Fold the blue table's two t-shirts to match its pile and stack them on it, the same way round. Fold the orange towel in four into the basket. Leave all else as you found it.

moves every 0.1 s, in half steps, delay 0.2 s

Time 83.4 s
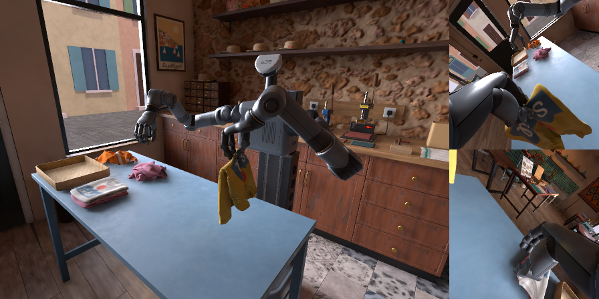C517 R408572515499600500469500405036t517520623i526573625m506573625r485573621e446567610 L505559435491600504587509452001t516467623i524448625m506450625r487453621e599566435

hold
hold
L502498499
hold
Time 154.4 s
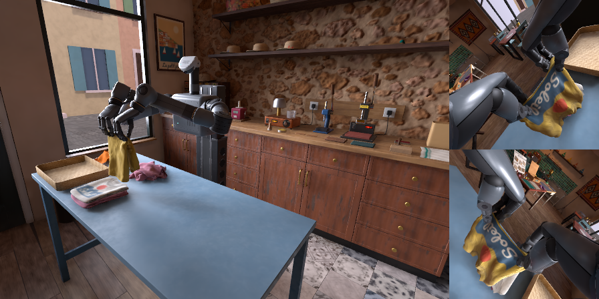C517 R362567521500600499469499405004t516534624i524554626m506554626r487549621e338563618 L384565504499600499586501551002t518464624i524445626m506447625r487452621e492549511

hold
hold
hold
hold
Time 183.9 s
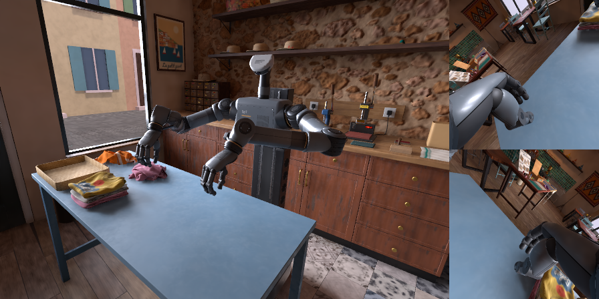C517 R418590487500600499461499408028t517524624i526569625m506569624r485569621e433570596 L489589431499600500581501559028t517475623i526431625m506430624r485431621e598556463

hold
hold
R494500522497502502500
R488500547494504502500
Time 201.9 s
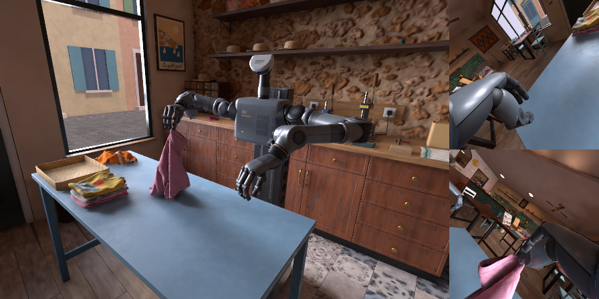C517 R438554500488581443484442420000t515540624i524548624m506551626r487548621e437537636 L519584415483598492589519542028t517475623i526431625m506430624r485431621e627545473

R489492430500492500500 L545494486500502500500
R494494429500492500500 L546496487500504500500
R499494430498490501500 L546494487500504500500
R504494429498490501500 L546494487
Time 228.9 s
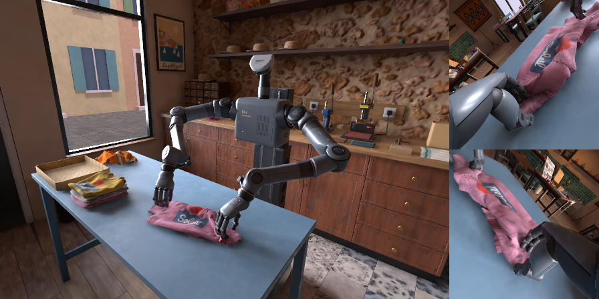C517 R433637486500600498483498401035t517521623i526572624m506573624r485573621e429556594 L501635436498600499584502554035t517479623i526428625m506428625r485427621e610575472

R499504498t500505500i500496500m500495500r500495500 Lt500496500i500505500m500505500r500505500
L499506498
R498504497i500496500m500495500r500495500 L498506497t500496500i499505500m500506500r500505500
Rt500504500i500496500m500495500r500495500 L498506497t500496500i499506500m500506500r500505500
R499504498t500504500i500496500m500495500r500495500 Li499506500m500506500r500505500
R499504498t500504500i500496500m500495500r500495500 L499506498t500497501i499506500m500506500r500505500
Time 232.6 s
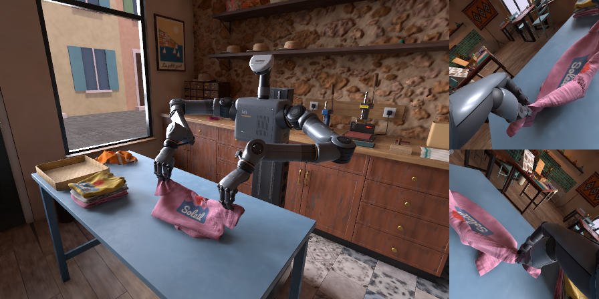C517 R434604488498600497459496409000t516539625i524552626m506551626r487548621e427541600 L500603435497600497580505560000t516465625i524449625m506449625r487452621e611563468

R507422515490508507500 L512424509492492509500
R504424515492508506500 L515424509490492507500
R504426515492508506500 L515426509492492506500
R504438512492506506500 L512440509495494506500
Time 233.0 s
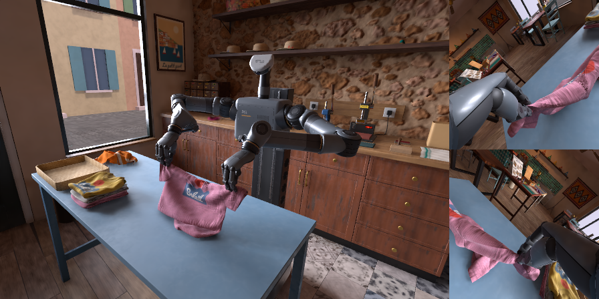C517 R435587491493599490454487412000t516539625i524552626m506551626r487548621e428535606 L503586437491599490575514565000t516465625i524449625m506449625r487452621e616557468

R505458509495504504500 L509458505495496504500
R502480506 L505480504
R500494500500502500500
hold
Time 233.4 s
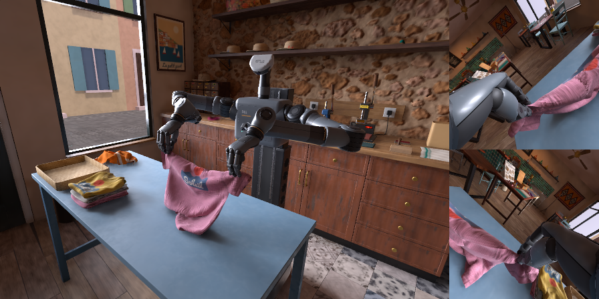C517 R436577493489598486451482414000t516539625i524552626m506551626r487548621e429532609 L505576438488598486572518567000t516465625i524449625m506449625r487452621e618553468

hold
hold
hold
hold
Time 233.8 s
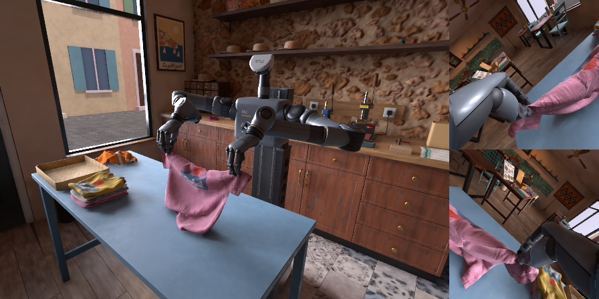C517 R436577493489598486451482415000t516539625i524552626m506551626r487548621e429532609 L505576438488598486572518567000t516465625i524449625m506449625r487452621e618553468

hold
hold
hold
hold
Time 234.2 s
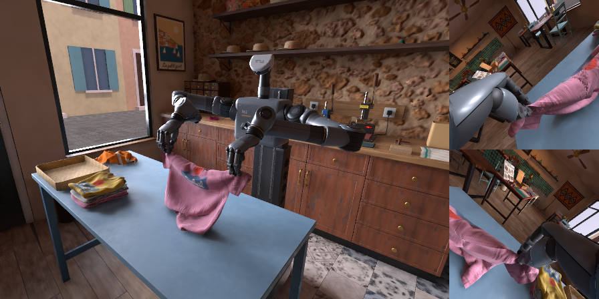C517 R436577492489598486451482415000t516539625i524552626m506551626r487548621e429532609 L505576438488598486572518567000t516465625i524449625m506449625r487452621e618553468

hold
R500496500 L500496500
R500488500e502484503 L502488499e502484503
R498476501e501472504 L502476499e503472500
R501466502e500466503 L501466502e501466502
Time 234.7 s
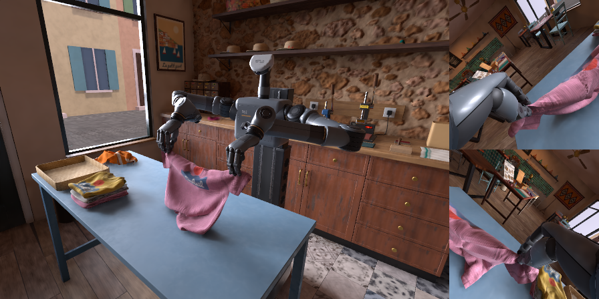C517 R435576492489598486451482415000t516539625i524552626m506551626r487548621e429531609 L505575438488598486572518567000t516465625i524449625m506449625r487452621e618552468

R501458502e500460503 L501456502e500460500
R501452502e501456502 L500450500e500456500
R500456500e501460502 L500456500e500460500
R500462500e500466500 L500462500e500466500
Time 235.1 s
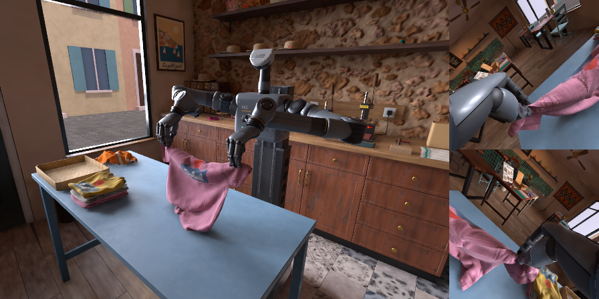C517 R436566493489598486451482415000t516539625i524552626m506551626r487548621e429522609 L505565438488598486572518566000t516465625i524449625m506449625r487452621e618543468

R500464500e500466503 L500464500e500464500
R500466500e498466501 L500466500e501466502
R500464500e498464501 L500464500e501464502
R500458500e500458500 L500458500e501456502
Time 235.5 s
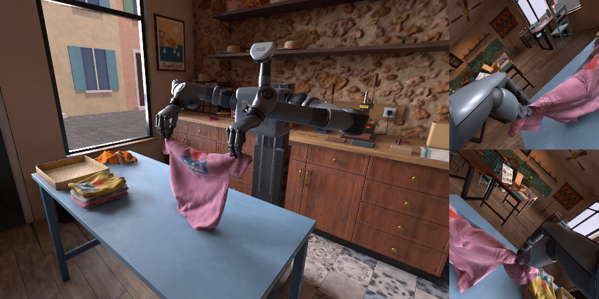C517 R435559493489598486451482415000t516539625i524552626m506551626r487548621e429514609 L505558438488598486572518567000t516465625i524449625m506449625r487452621e618535468

R500454500e501456502 L500456500e500456500
R501464502e500464503 L500462500e500464500
R501464502e500464503 L501464502e501464502
R500462500e501460502 L500462500e502460503
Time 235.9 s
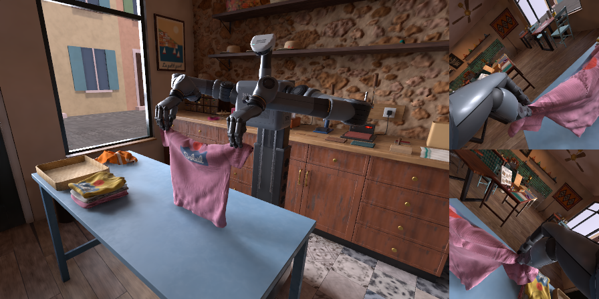C517 R436550493489598486451482415000t516539625i524552626m506551626r487548621e429506609 L505549438488598486572518566000t516465625i524449625m506449625r487452621e618527468

R500460500e501460502 L500462500e501462502
R500466500e500464503 L500466500e501466502
R500464500e498464501 L500462500e501464502
R500460500e498460501 L500458500e501458502
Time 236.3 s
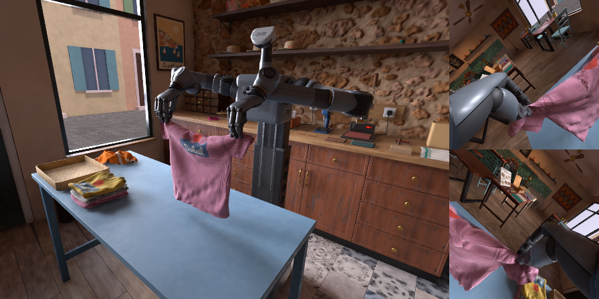C517 R435541493489598486451483415000t516539625i524552626m506551626r487548621e429497609 L505540438488598486572518566000t516465625i524449625m506449625r487452621e618518468

R500460500e501456502 L501460502e501456502
R501466502e501464502 L501468502e502466503
R501476502e498472501 L500476500e501472502
R500488500e498486501 L500488500
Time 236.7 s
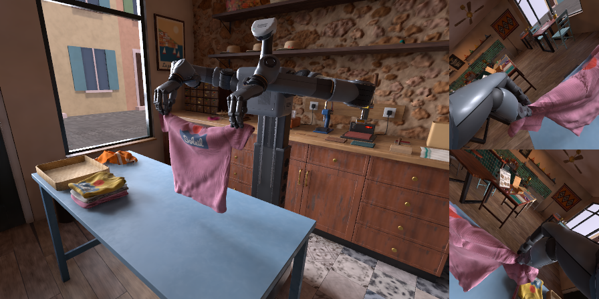C517 R435534493489598486451482415000t516539625i524552626m506551626r487548621e429489609 L505533438488598486572518566000t516465625i524449625m506449625r487452621e618510468

Re500494503
hold
hold
hold
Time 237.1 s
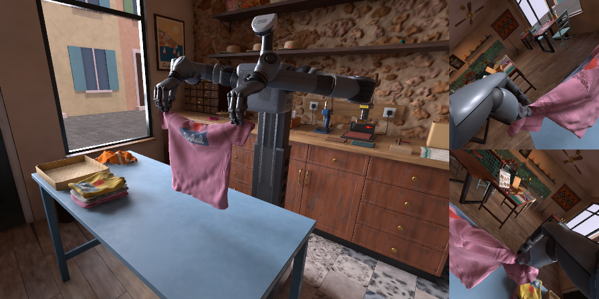C517 R435532493489598486451482415000t516539625i524552626m506551626r487548621e429486609 L505531438488598486572518567000t516465625i524449625m506449625r487452621e618508468

hold
hold
hold
hold
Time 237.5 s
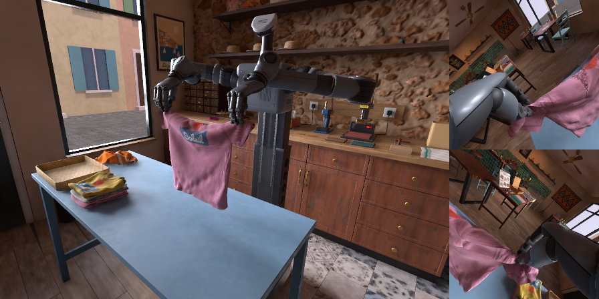C517 R435532493489598486451482415000t516539625i524552626m506551626r487548621e429486609 L505531438488598486572518566000t516465625i524449625m506449625r487452621e618508468

hold
hold
hold
R512498519500502500500 L517498515501498502500
R523496540499504498500 L533496530501496502500
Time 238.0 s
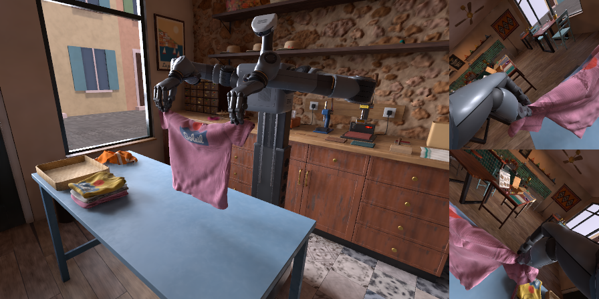C517 R435532493489598486451482415000t516539625i524552626m506551626r487548621e429486609 L505531438488598486572518567000t516465625i524449625m506449625r487452621e618508468

R526494551 L542494538500496500500
R526494551498504501500 L541492537500496500500
R519496538500504500500 L532494528500496500500
R514498525 L522498519
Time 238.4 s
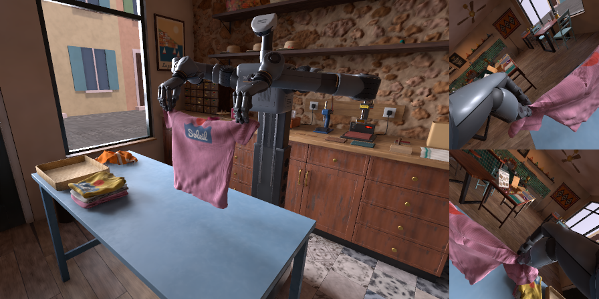C517 R440532501489598485449482416000t516539625i524552626m506551626r487548621e431484617 L512531444488598486571518568000t516465625i524449625m506449625r487452621e627503473

R514500515e500522513 L515500513500498500500
R512500516500502500500e494560512 L514500512
R505498519500504500500e496560511 L513498510502498499500
Re498532507
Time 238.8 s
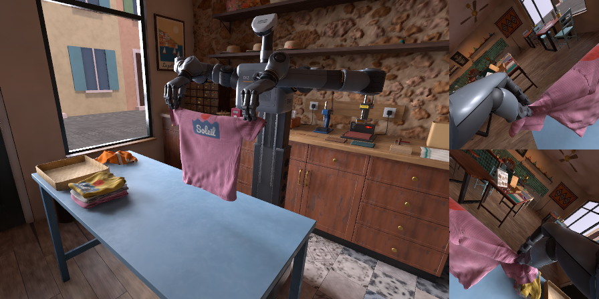C517 R444531507489598485448482417000t516539625i524552626m506551626r487548621e431489621 L517530448488598486569519570000t516465625i524449625m506449625r487452621e632500476

hold
hold
hold
hold
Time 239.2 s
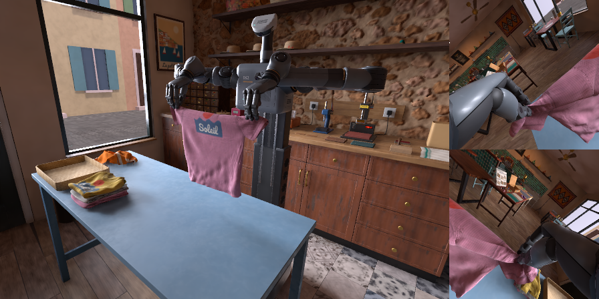C517 R444531508489598485447482417000t516539625i524552626m506551626r487548621e431493622 L518530450488598486569518570000t516465625i524449625m506449625r487452621e632499476

hold
hold
hold
L500500500
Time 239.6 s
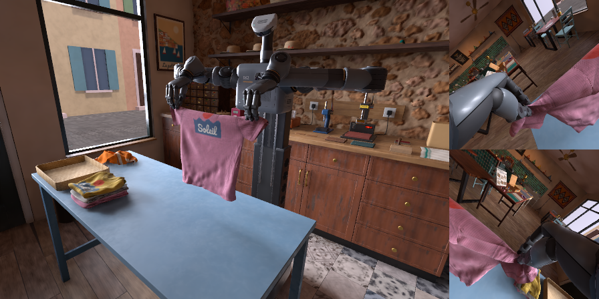C517 R444531508489598485447482417000t516539625i524552626m506551626r487548621e431493622 L518530449488598486569518570000t516465625i524449625m506449625r487452621e632499476

hold
hold
hold
hold
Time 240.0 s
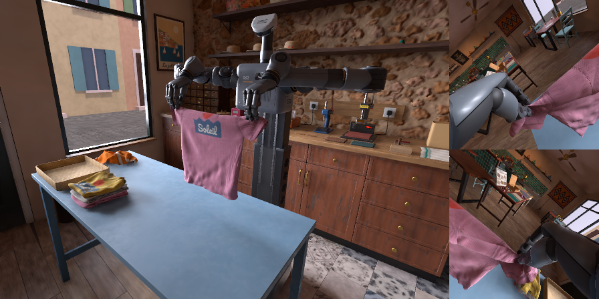C517 R444531508489598485447482417000t516539625i524552626m506551626r487548621e431493622 L518530449488598486569518570000t516465625i524449625m506449625r487452621e632499476

hold
hold
hold
hold
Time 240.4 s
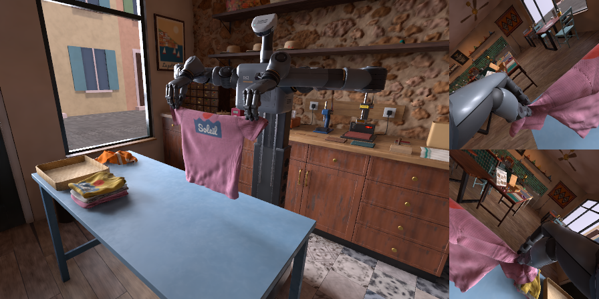C517 R444531508489598485447482417000t516539625i524552626m506551626r487548621e431493621 L518530449488598486569518570000t516465625i524449625m506449625r487452621e632499476

hold
hold
hold
hold
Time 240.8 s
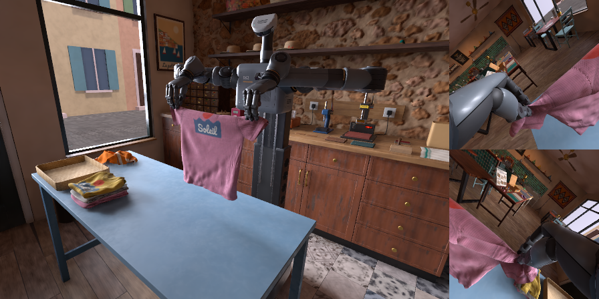C517 R444531508489598485447482417000t516539625i524552626m506551626r487548621e431493621 L518530449488598486569518570000t516465625i524449625m506449625r487452621e632499476

hold
hold
hold
hold
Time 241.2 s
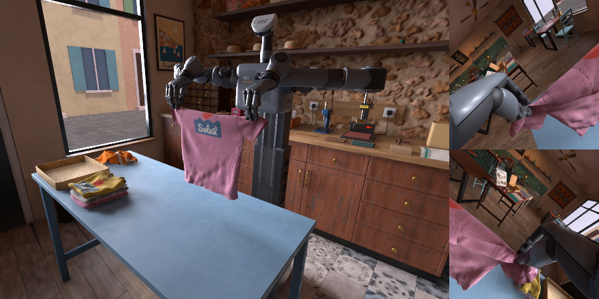C517 R444531508489598485447482417000t516539625i524552626m506551626r487548621e431493622 L518530449488598486569518570000t516465625i524449625m506449625r487452621e632499476

hold
hold
hold
hold
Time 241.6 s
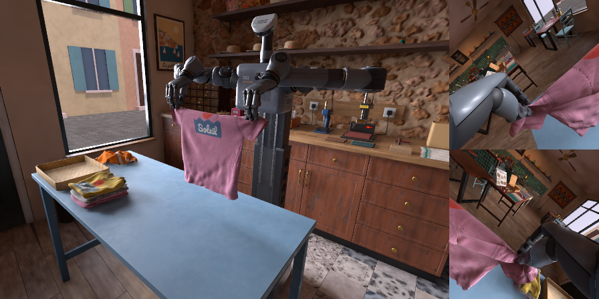C517 R444531508489598485447482417000t516539625i524552626m506551626r487548621e431493622 L518530449488598486569518570000t516465625i524449625m506449625r487452621e632499476

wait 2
B499500500
B493500500
B482500500
L504498505498500501500 B469500500
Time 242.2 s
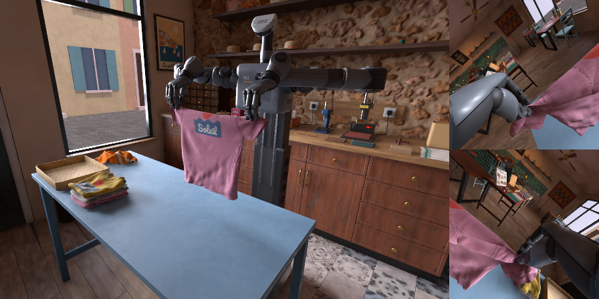C517 R444531508489598486447482417000t516539625i524552626m506551626r487548621e431493622 L518530449488598487569518570000t516465625i524449625m506449625r487452621e633499477

L509494511 B458500500
B449500500
B443500500
B439500500
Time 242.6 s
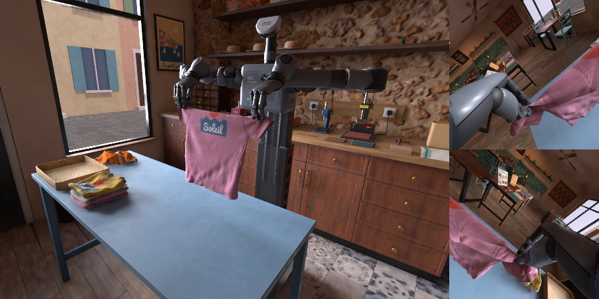C517 R457531525489598486447482417000t516539625i524552626m506551626r487548621e442493636 L531530466488598486569518570000t516465625i524449625m506449625r487452621e643499491

B437500500
B437500501
B440500501
B446500500
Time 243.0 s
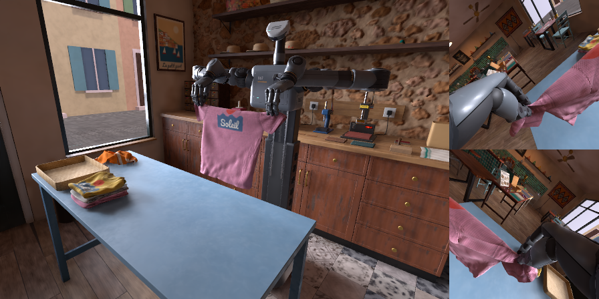C517 R472531544489598485447482417000t516539625i524552626m506551626r487548621e458493658 L546530485488598486569519570000t516465625i524449625m506449625r487452621e660499513

B454500500
B464500500
B475500500
B488500500
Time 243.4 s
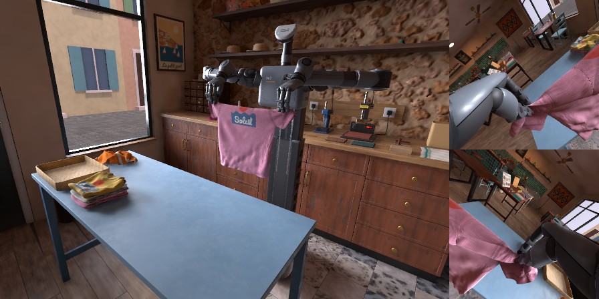C517 R486530563489598485447481417000t516539625i524552626m506551626r487548621e471493674 L560529504488598485568519570000t516465625i524449625m506449625r487452621e673499529

hold
hold
hold
hold
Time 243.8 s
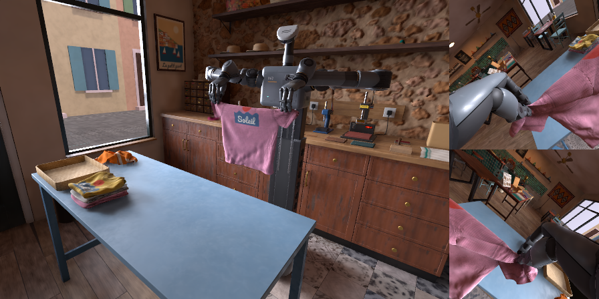C517 R486531563489598486447482417000t516539625i524552626m506551626r487548621e473493677 L560530504488598486569518570000t516465625i524449625m506449625r487452621e675499532

hold
hold
hold
hold
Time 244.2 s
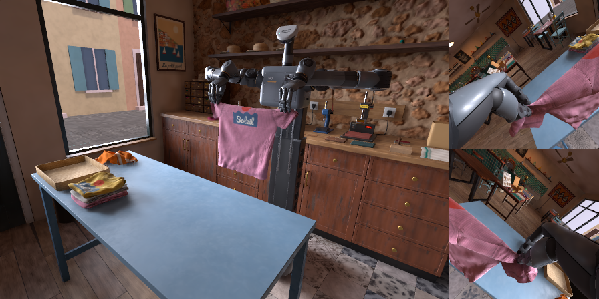C517 R486531563489598485447482417000t516539625i524552626m506551626r487548621e473493676 L561530505488598486569519570000t516465625i524449625m506449625r487452621e675499531

hold
hold
hold
hold
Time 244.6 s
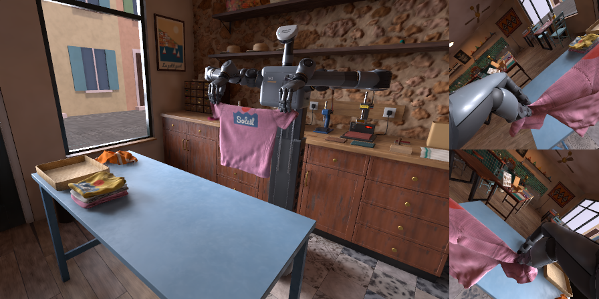C517 R486531563489598485447482417000t516539625i524552626m506551626r487548621e473493676 L560530504488598486569519570000t516465625i524449625m506449625r487452621e675499531

hold
R500502500 L500502500
R500510500e500510500 L500510500e500510500
R500522500e500522500 L500522500e500522500
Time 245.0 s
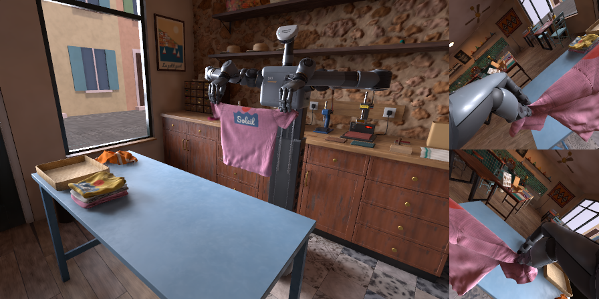C517 R486531563489598485447482417000t516539625i524552626m506551626r487548621e473494677 L560530504488598486569519570000t516465625i524449625m506449625r487452621e675499531

R500530500e500532500 L500530500e500532500
R500538500e500540500 L500538500e500540500
R500546500e500546500 L500546500e500546500
R500554500e500550500 L500554500e500550500
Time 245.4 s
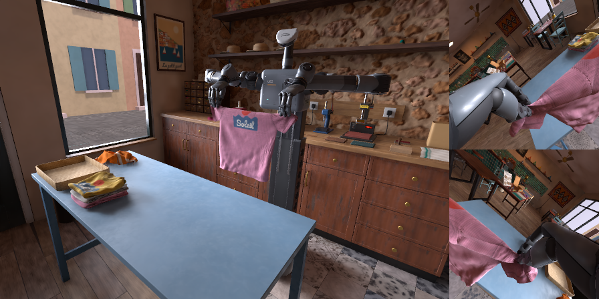C517 R486539563489598485447482417000t516539625i524552626m506551626r487548621e473500676 L560538504488598486569519570000t516465625i524449625m506449625r487452621e675506531

R500556500e500550500 L500556500e500550500
R500548500e500546500 L500548500e500546500
R500544500e500546500 L500544500e500544500
R498544501e500544500 L502542499e503546500
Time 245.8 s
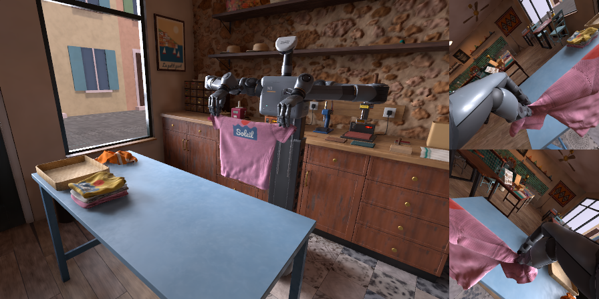C517 R486549563489598485447482417000t516539625i524552626m506551626r487548621e473511676 L560549504488598486569519570000t516465625i524449625m506449625r487452621e675516531

R498540501e501540502 L502540499e501540502
R501538502e500540500 L501540502e503540500
R501536502e500538500 L501536502e500538500
R500530500e500530500 L500530500e500530500
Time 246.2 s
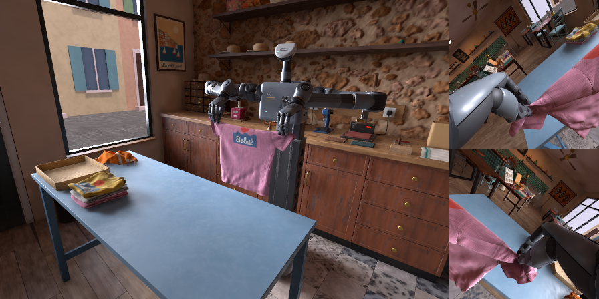C517 R486559563489598485447482417000t516539625i524552626m506551626r487548621e473520677 L560558504488598486569519570000t516465625i524449625m506449625r487452621e675526532

R500534500e500534500 L500534500e500532500
R500540500e500540500 L500540500e500540500
R500542500e500542500 L500542500e500542500
R500542500e500542500 L500542500e500544500
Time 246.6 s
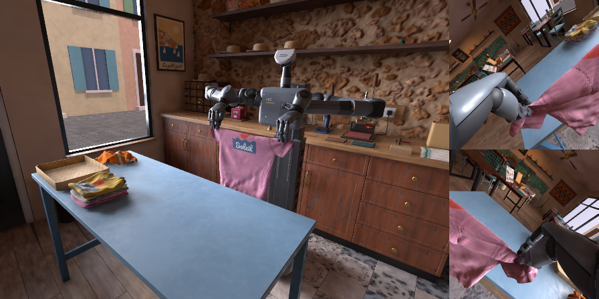C517 R486568563489598485447482417000t516539625i524552626m506551626r487548621e473528676 L560567504488598486569519570000t516465625i524449625m506449625r487452621e675534531

R500542500e500544500 L500542500e500544500
R501544502e500544500 L500542500e500544500
R500540500e500542500 L500540500e500540500
R500540500e500542500 L501540502e501540502
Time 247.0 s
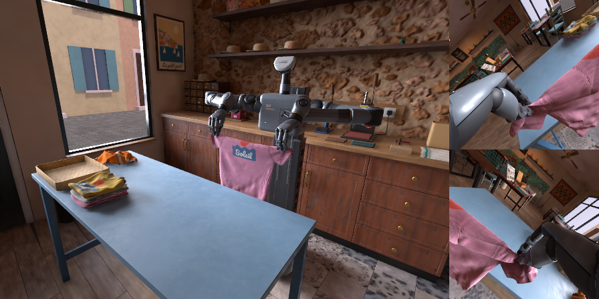C517 R486576563489598485447482417000t516539625i524552626m506551626r487548621e473538676 L560575504488598486569519570000t516465625i524449625m506449625r487452621e674543531

R500538500e501542502 L501538502e500542500
R498530501e501538502 L500532500e500540500
R498520501e502526499 L500520500e500526497
R501510502 L500510500e502512499
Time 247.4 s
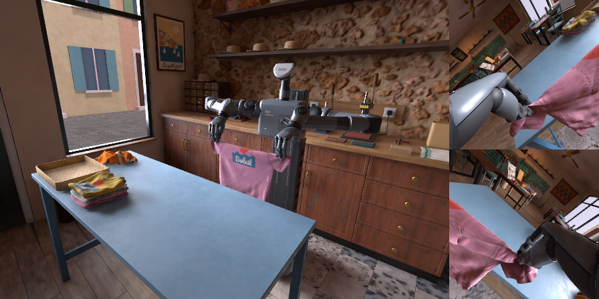C517 R486585563489598486447482417000t516539625i524552626m506551626r487548621e473547676 L560584504488598486569519570000t516465625i524449625m506449625r487452621e674552531

hold
hold
hold
hold
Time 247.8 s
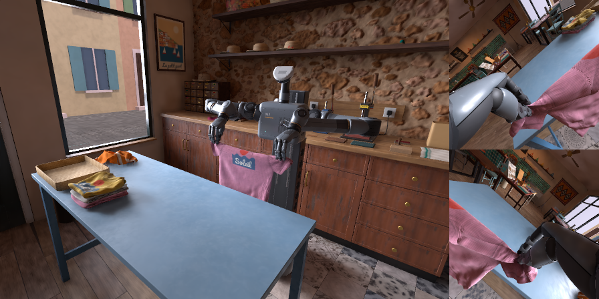C517 R486586563489598485447482417000t516539625i524552626m506551626r487548621e473549677 L560585504488598486569519570000t516465625i524449625m506449625r487452621e674554531

hold
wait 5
R498512497503500498500 L500510497503500498500
R498524494508500494500 L498522494508500494500
R496538491513502490500 L496538491513498490500
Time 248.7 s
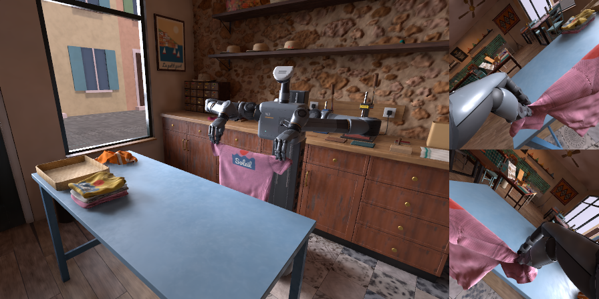C517 R486586563489598486447482417000t516539625i524552626m506551626r487548621e473549676 L560585504488598486569518570000t516465625i524449625m506449625r487452621e674554531

R493548488517502487500 L494548489515498486500
R493552488519502485500 L494550489516498485500
R496552488517502487500 L494550489519498485500
R496552488517500487500 L496552491519498485500
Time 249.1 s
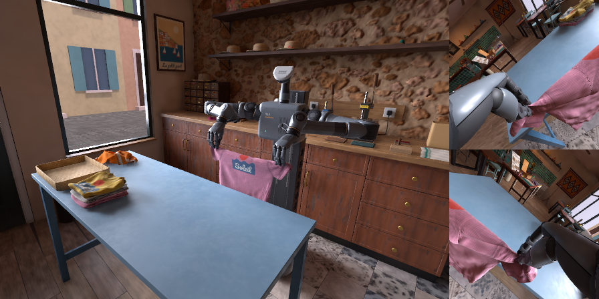C517 R485595561498600497445496417000t516539625i524552626m506551626r487548621e471554670 L560594503497600496569505572000t516465625i524449625m506449625r487452621e669560528

R494552489517502487500 L496552491516498485500
R493552488517502487500 L494552489516498485500
R493550488517500487500 L493550490517498487500
R496540491514500489500e499510473 L495540494514498489500
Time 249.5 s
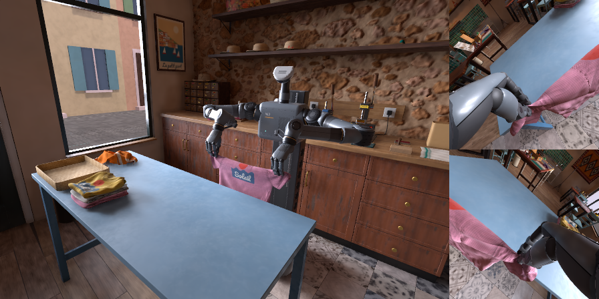C517 R485608559509599512444515418000t516540625i524553626m506551626r487548621e470560662 L559607501509599512567485573000t516465625i524449625m506449625r487452621e662566524

R498528494510502493500 L498528494508500491500
R500514497 L500514497
hold
hold
